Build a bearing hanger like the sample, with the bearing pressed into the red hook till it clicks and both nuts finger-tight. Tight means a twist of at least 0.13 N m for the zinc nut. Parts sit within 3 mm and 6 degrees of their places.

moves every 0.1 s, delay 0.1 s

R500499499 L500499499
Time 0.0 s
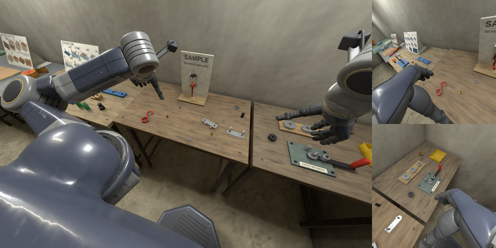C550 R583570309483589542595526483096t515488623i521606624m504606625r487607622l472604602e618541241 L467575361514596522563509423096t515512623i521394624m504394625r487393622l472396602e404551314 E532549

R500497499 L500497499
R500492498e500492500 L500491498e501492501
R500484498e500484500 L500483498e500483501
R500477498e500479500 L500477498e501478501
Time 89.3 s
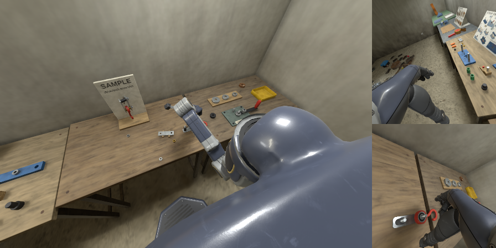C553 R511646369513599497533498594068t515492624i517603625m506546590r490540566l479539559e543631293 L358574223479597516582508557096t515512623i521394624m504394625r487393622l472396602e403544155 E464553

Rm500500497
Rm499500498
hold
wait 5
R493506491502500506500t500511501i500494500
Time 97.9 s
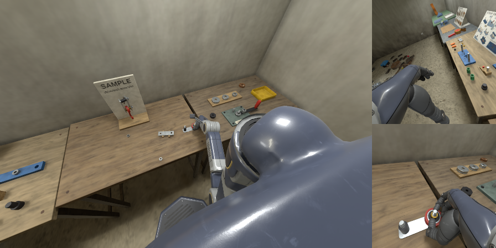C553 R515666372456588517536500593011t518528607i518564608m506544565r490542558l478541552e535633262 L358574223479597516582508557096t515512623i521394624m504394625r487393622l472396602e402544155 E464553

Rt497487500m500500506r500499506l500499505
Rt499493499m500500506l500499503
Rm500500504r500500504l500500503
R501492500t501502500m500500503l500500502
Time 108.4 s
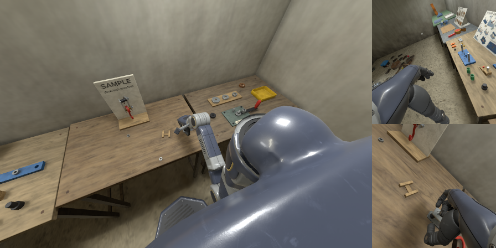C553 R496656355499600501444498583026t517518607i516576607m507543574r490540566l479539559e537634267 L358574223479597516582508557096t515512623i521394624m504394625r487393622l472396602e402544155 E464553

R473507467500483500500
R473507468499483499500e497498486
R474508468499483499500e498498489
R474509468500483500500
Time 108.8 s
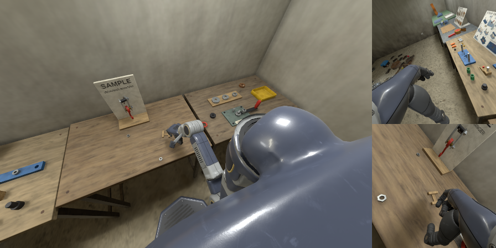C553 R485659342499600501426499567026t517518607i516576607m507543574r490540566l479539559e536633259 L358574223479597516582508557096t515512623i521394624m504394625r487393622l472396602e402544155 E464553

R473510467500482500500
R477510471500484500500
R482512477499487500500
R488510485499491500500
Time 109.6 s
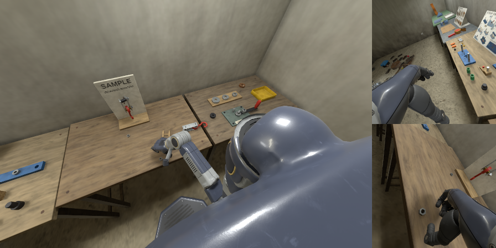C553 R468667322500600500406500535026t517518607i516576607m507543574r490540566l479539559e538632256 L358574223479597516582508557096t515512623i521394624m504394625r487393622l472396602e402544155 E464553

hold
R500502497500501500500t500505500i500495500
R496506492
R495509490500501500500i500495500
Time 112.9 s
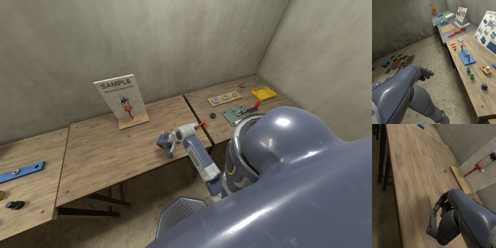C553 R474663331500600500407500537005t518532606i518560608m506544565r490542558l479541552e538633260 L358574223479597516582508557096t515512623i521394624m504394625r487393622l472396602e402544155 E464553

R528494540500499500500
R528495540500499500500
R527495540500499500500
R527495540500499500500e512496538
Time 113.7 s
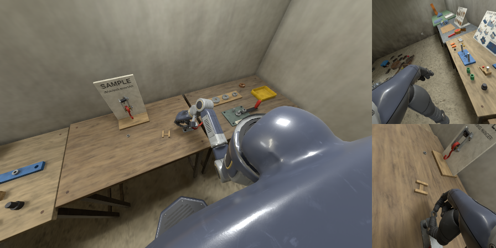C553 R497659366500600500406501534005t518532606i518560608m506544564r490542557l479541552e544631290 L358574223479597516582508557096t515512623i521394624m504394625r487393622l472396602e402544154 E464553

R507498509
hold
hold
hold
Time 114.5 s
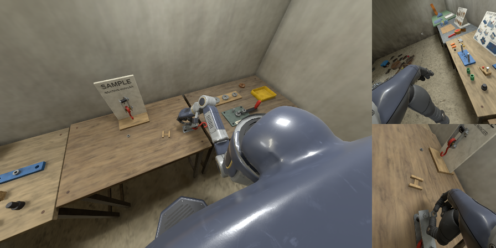C553 R499660370500600500406500534005t518532606i518560608m506544564r490542557l479541552e546631294 L358574223479597516582508557096t515512623i521394624m504394625r487393622l472396602e402545155 E464553

Re499486496 L502485499e500485500
R500500499e499486497 L502486499e500486500
Re499489498 L501489499e500489500
L501492500e499493500
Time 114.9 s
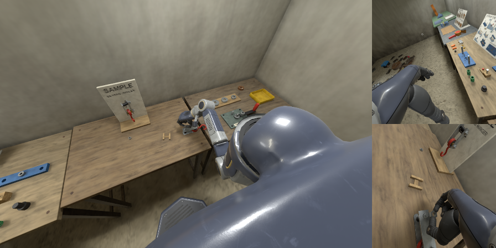C553 R499666370500600500406500534005t518532606i518560608m506544564r490542557l479541552e545631293 L359574222479597516582508557096t515512623i521394624m504394625r487393622l472396602e402545155 E464553

R501499500 L501496500
hold
hold
hold
R501500496
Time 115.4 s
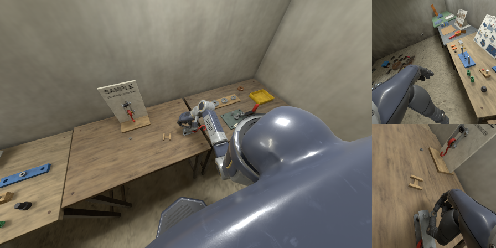C553 R499667370501600500406500534005t518532606i518560608m506544564r490542557l479541552e545631292 L358574223479597516582508557096t515512623i521394624m504394625r487393622l472396602e402544155 E464553

R502501492
R502502492
R501501495
R501501498
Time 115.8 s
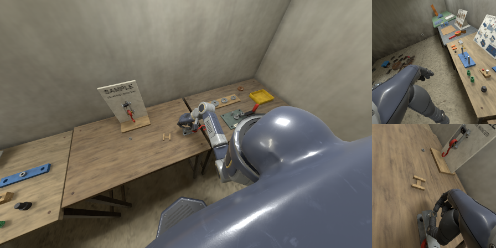C553 R499668368500600500406500534005t518532606i518560608m506544564r490542557l479541552e545631290 L358574223479597516582508557096t515512623i521394624m504394625r487393622l472396602e402544155 E464553

R501502499
R501503500
R501504500
R501504499
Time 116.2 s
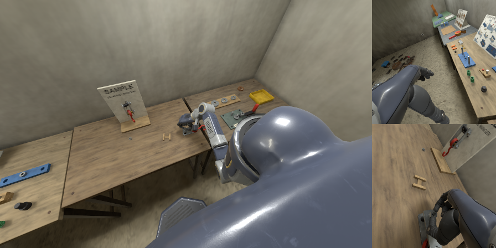C553 R499669367501600500406500534005t518532606i518560608m506544564r490542557l479541552e545632289 L358574223479597516582508557096t515512623i521394624m504394625r487393622l472396602e402544155 E464553

R501504499
hold
hold
hold
R501500499500518500500
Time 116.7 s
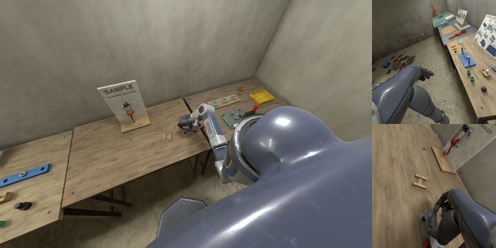C553 R500671367500600500406500534005t518532606i518560608m506544564r490542557l479541552e544632289 L358574223479597516582508557096t515512623i521394624m504394625r487393622l472396602e402544155 E464553

R502500499500537500500
R502500498500544501500
R502500498500544500500
R502500498500543500500
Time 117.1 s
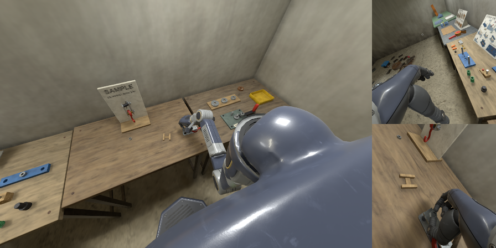C553 R500671367500600500430500571005t518533606i518560608m506544564r490542557l479541552e540634278 L358574223479597516582508557096t515512623i521394624m504394625r487393622l472396602e402544155 E464553

R502500498500543500500
R501500498500542500500
R501500498500542500500
R501500498500543500500
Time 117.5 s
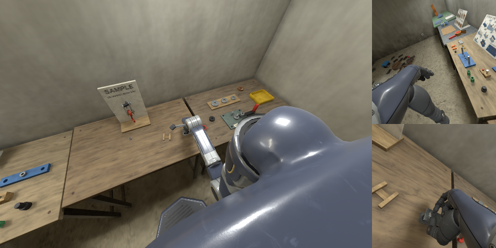C553 R500671367500600499479501598005t518533606i518560608m506544564r490542557l479541552e539634272 L358574223479597516582508557096t515512623i521394624m504394625r487393622l472396602e402544155 E464553

R501500498500544499500
R500500498500544500500
R500501498500544500500e492492543
R500500498499544500500
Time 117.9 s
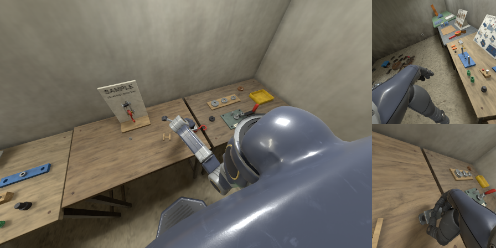C553 R500671366499600500551500586005t518533606i518560608m506544564r490542557l479541552e538633283 L358574223479597516582508557096t515512623i521394624m504394625r487393622l472396602e402544155 E464553

R500500499499544500500
R499500499499544500500
R499500499499544501500
R499500499499536501500t500501500
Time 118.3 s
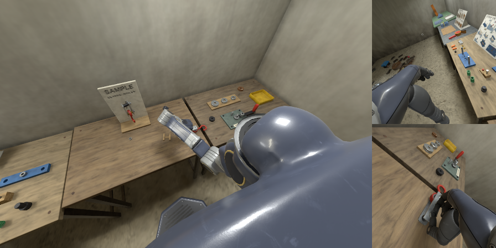C553 R500671365500600500593500535005t518533606i518560608m506544564r490542557l479541552e530628300 L358574223479597516582508557096t515512623i521394624m504394625r487393622l472396602e402544155 E464553

R500500499499526500500
R500500500499520501500e481493507
R500500500500519501500e473494499
R500500500500521500500e468492497
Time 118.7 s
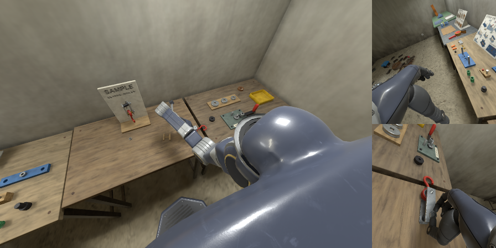C553 R500671365499600500600501491005t517532606i518560608m506544564r490542557l479541552e521624307 L359574223479597516582508557096t515512623i521394624m504394625r487393622l472396602e402544154 E464553

R500500500500525500500e465487501
R500500500500529500500e468483506
R500501499500524500500
R500500499500512500500
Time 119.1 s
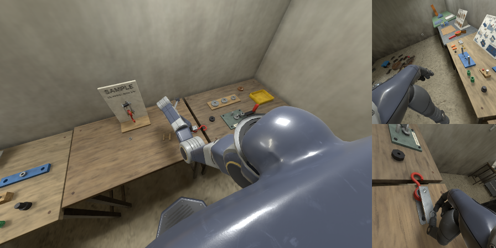C553 R499671365499600500589501455005t517532607i518560608m506544564r490542557l479541552e507618307 L359574223479597516582508557096t515512623i521394624m504394625r487393622l472396602e403544155 E464553

hold
hold
hold
Ri500497498
Rt500501500i500499500
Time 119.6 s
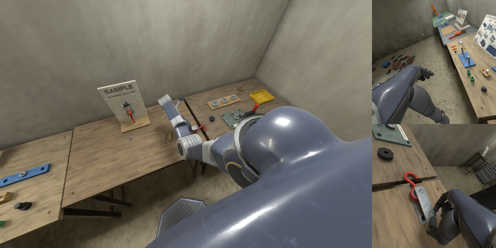C553 R499671365499600501584501445005t518532607i518560608m506544564r490542557l479541552e505617309 L359574222479597516582508557096t515512623i521394624m504394625r487393622l472396602e403544154 E464553

Rt500498500i500501500
Rt500497501i500503500
Rt500496500i500504499
Rt499495500i499506500m500500502r500499502l500499501
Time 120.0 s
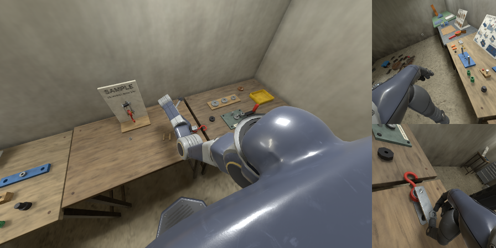C553 R499671365499600500584501446009t518530607i518562608m506544564r490542557l479541552e505617309 L359574222479597516582508557096t515512623i521394624m504394625r487393622l472396602e403544154 E464553

Rt499497499m500499505r500498503l500500503
Rt500499500m500500506r500497504l500499503
R502500500500491501500i500501500m500500506r500498504
R503500500500471501500m500500505r500500502l500500502
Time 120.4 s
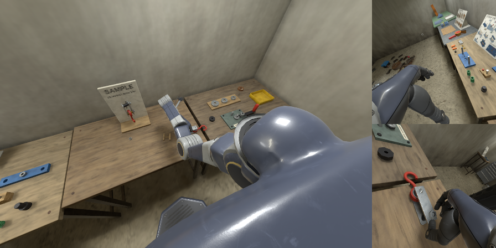C553 R499671365499600500585501447014t517526607i517567608m506544570r490540561l478540555e505617308 L359574222479597516582508557096t515512623i521394624m504394625r487393622l472396602e403544154 E464553

R503500499500456500500r500500502l500500502e515522472
R503499499500452499500r500500502
R503499500501452500500r500500502l500500502
R503500500501451500500
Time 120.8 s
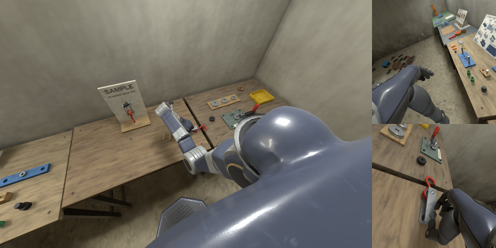C553 R500671365499600500600501509014t517526607i517568608m506544574r490539564l478540557e512625298 L359574222479597516582508557096t515512623i521394624m504394625r487393622l472396602e403544155 E464553

R503501500500451500500r500501501
R503501501500452500500r500501501l501500501
R502500501500452500500
R502499501500451500500r500500501
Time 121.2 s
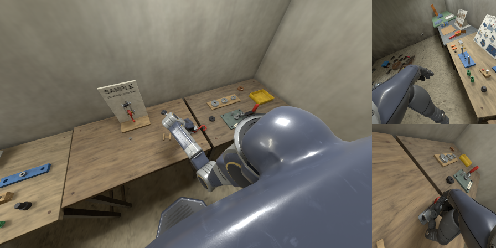C553 R500671365499600499567501574014t517526607i517568608m506544574r490540565l478540559e526632284 L359574223479597516582508557096t515512623i521394624m504394625r487393622l472396602e402544155 E464553

R502500502501452500500l500499501
R502500502501455501500
R502500502500456501500
R502500502500457501500
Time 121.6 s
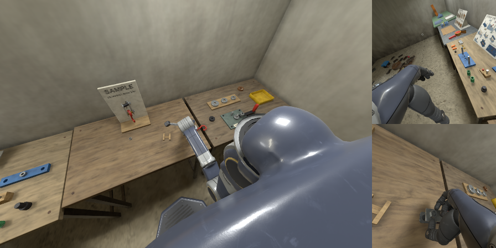C553 R500671366500600499501501600014t517526607i517568608m506544574r490540566l478539560e535634273 L358574223479597516582508557096t515512623i521394624m504394625r487393622l472396602e402544155 E464553

R501500502501458501500
R500501502501457501500
R500501502500456500500
R500500502500454500500
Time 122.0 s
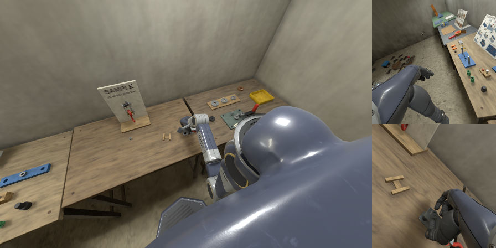C553 R500671367500600500440500580014t517526607i517568608m506544574r490540566l478539560e535634273 L358574223479597516582508557096t515512623i521394624m504394625r487393622l472396602e402544155 E464553

R500499501500452501500
R500499501500451501500
R499499500500451500500
R499499500500451500500
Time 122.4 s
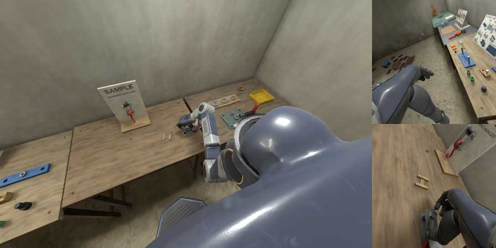C553 R499671367500600501402500519014t517526607i517568608m506544574r490540566l478539560e531632289 L358574223479597516582508557096t515512623i521394624m504394625r487393622l472396602e402544155 E464553

R500500499500451500500
R500499499500452500500
R500499498500452500500
R500499498500451500500
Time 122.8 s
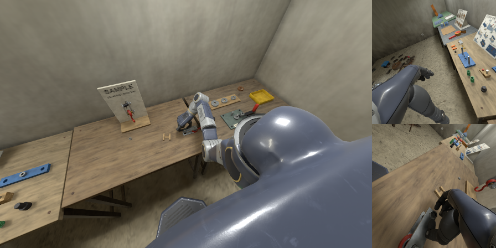C553 R498671367500600501415500447014t517526607i517568608m506544574r490540566l478539560e531625308 L358574223479597516582508557096t515512623i521394624m504394625r487393622l472396602e402544154 E464553

R500499498500451500500
R500499498500452500500
R500500497501453500500
R501499498501467500500
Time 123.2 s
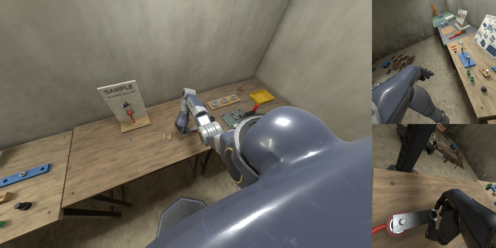C553 R498671366499600500474500403014t517526607i517568608m506544574r490540566l478539560e528614322 L359574222479597516582508557096t515512623i521394624m504394625r487393622l472396602e403544154 E464553

R501499499500486500500
hold
hold
R501499500500499500500t500502500i500498500
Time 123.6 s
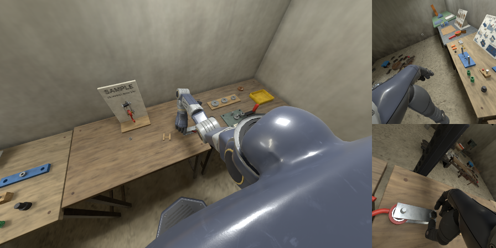C553 R498671366499600501495501400014t517526607i517568608m506544574r490540566l478539560e525611325 L359574222479597516582508557096t515512623i521394624m504394625r487393622l472396602e403544154 E464553

R501499499500497500500t500505500i500495500
R502500499500497500500i501495500
R502500499500497500500i501495500
Ri501495500
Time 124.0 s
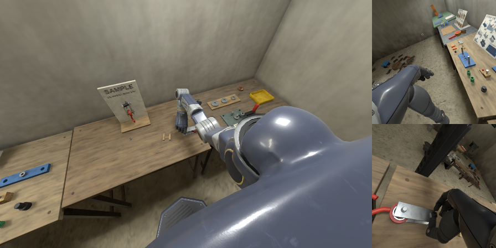C553 R499671366500600500499500400008t517531607i518563608m506544574r490540566l478539560e525611325 L359574222479597516582508557096t515512623i521394624m504394625r487393622l472396602e403544154 E464553

R501499499500503500500t500497500i500495500
R501500500500522500500t500498499i500499499
R501500501500543500500t500502498i500498498m500500499r500500499l501500499
R501499501500551501500t501504498i501497498m500500497r500500497l501500497
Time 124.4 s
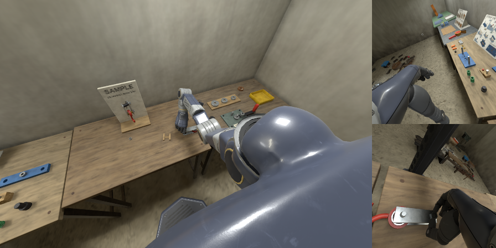C553 R499671366500600501477501403008t517529606i518560608m506544574r490540566l478539560e526612324 L359574222479597516582508557096t515512623i521394624m504394625r487393622l472396602e403544154 E464553

R502499500500553501500
R502500500499553500500i501495498m500500497r500500497l501500497
R502500500499553500500t500502499m500500497r500500497l501500497
R502500500500553500500m500500497r500500497
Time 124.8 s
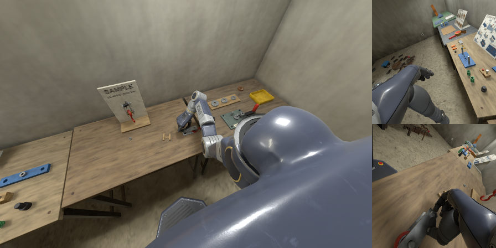C553 R499671367500600500414500450006t518531606i518561608m507544570r490540563l479539556e531622312 L359574222479597516582508557096t515512623i521394624m504394625r487393622l472396602e402544154 E464553

R502500500500553500500
R502501500500553500500m500500497r500501498l500501498
R502501499500552500500
R502500499500551500500
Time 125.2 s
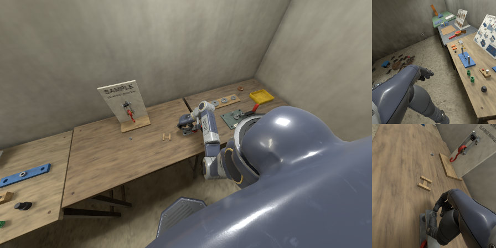C553 R499671367500600499404500529005t518532606i518561608m507544567r490540560l479540554e531631291 L359574223479597516582508557096t515512623i521394624m504394625r487393622l472396602e402544155 E464553

R502501499500551500500m500501498r500501498l500501499
R502501499501548500500
R501500499501544499500
R501500499500542500500r499501499
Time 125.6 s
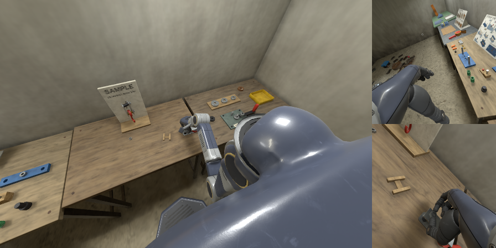C553 R500671367500600500450500586006t518532606i518560608m507545564r490541558l479541552e535634274 L358574223479597516582508557096t515512623i521394624m504394625r487393622l472396602e402544155 E464553

R500500499500542500500
R500501499500543500500
R500501499500546500500
R500501499499549500500
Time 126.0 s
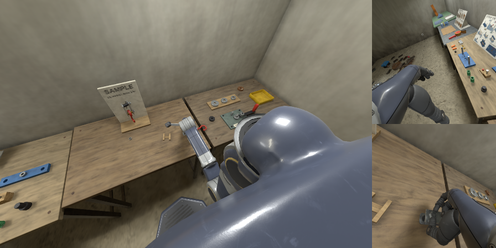C553 R500671367500600500504500600006t518532606i518560608m507545564r490542557l479541552e536634272 L358574223479597516582508557096t515512623i521394624m504394625r487393622l472396602e402544155 E464553

R500501499499551500500
R500501499499553500500
R500501499499554500500
R500501498499553500500
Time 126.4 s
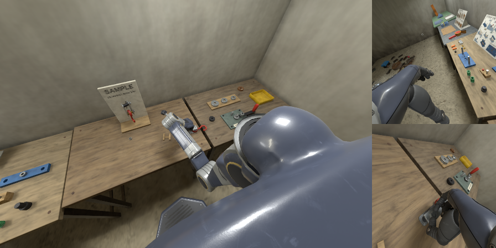C553 R500671367499600501573500569006t518532606i518560608m507545564r490542557l479541552e526632284 L358574223479597516582508557096t515512623i521394624m504394625r487393622l472396602e402544155 E464553

R500501498499553500500
R500501498498554500500
R500500499498554501500
R500500499499552501500
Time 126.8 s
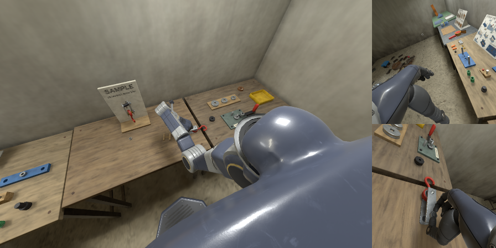C553 R500671366500600501599500484006t518532606i518560608m507545564r490542557l479541552e511624299 L359574223479597516582508557096t515512623i521394624m504394625r487393622l472396602e403544155 E464553

R500500499499534500500
R501500499499513500500
hold
hold
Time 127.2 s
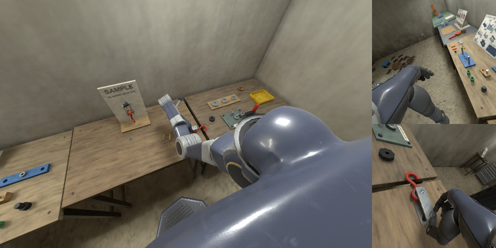C553 R499671365500600500584500446006t518532606i518560608m507545564r490542557l479541552e504616309 L359574222479597516582508557096t515512623i521394624m504394625r487393622l472396602e403544154 E464553

Rt499501500
Ri500498499
Rt500499500i500501500
Rt500498500i500502500
Rt500496500i500503500
Rt500495500i500504500
Rt499495500i499506500m500499504r500499502l500499502
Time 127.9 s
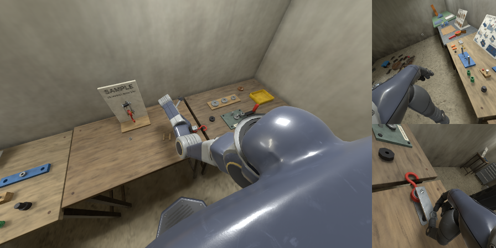C553 R499671365500600500584500446009t518529606i518562608m507545564r490542557l479541552e504616309 L359574222479597516582508557096t515512623i521394624m504394625r487393622l472396602e403544154 E464553

Rt499499500i499504500m500500506r500499504l501498503
R501499500500499501500m500500506l500499505
R502499500501482501500t500501500m500500505
R503500500501461500500m500499504r500500502l500500503
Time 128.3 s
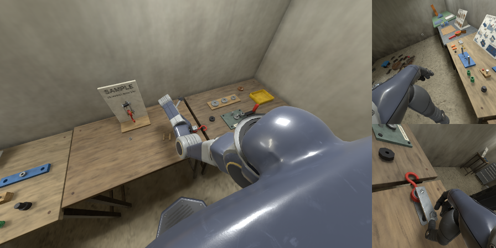C553 R499671366500600500584500446015t517526606i517567608m507544570r490541561l479539556e504616309 L359574222479597516582508557096t515512623i521394624m504394625r487393622l472396602e403544154 E464553

R502500499500450500500r500500502
R502500499500448500500r500500502
R502500500500447500500r500500502l501500501
R502500501500447500500m500500501r500500502
